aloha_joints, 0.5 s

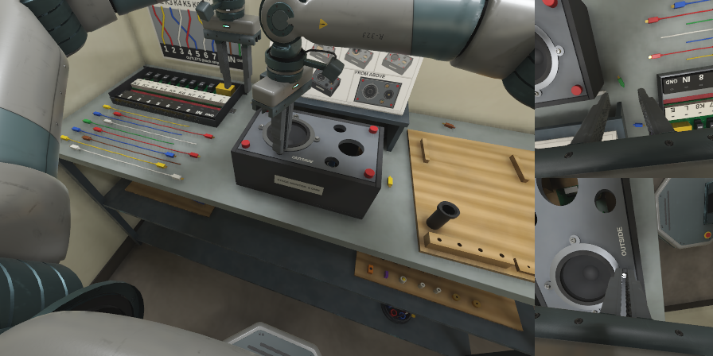R joints 103 -1 -91 89 -76 88 -162, 521 141 952, -1 0 -100, -95 31 1, 8. L joints 106 42 -97 81 101 -95 -142, 686 320 980, 0 0 -100, 0 100 0, 50. Torso joints 600. Base. Camera 129 29 1321, 60 22 -77, 34 -94 0
[1.849, 0.733, -1.698, 1.409, 1.763, -1.658, -2.472, 0.39, 1.805, -0.019, -1.594, 1.560, -1.335, 1.542, -2.830, 0.06, 0.600, 0.000, 0.000, 0.000]

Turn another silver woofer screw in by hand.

[1.848, 0.732, -1.698, 1.408, 1.763, -1.658, -2.473, 0.39, 1.805, -0.022, -1.610, 1.563, -1.340, 1.528, -2.709, 0.00, 0.600, 0.000, 0.000, 0.000]
